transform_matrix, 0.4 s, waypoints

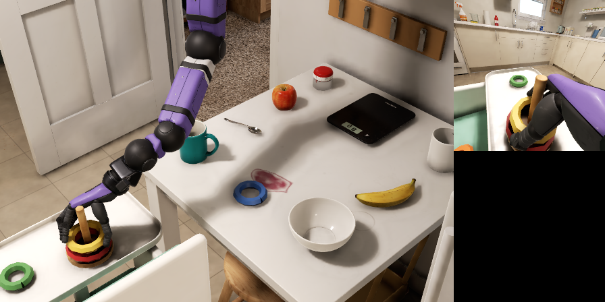R -460 -217 30, -36 -41 -84, -84 54 10, 83, tips 16 -7 122, 22 86 123, 4 96 122, -14 95 120, -28 92 103. Base. Camera -572 -1203 1001, 35 71 -62, 88 -46 -3
matrix: -0.410 -0.838 -0.359 -0.460 -0.741 0.536 -0.405 -0.217 0.532 0.100 -0.841 0.030; gripper: 0.083; thumb: 0.016 -0.007 0.122; index: 0.022 0.086 0.123; middle: 0.004 0.096 0.122; ring: -0.014 0.095 0.120; little: -0.028 0.092 0.103
base: 0.000 0.000 0.000

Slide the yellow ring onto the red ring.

matrix: -0.413 -0.839 -0.354 -0.459 -0.742 0.536 -0.404 -0.217 0.528 0.095 -0.844 0.029; gripper: 0.090; thumb: 0.016 -0.012 0.122; index: 0.022 0.090 0.123; middle: 0.004 0.100 0.123; ring: -0.013 0.097 0.119; little: -0.028 0.095 0.102
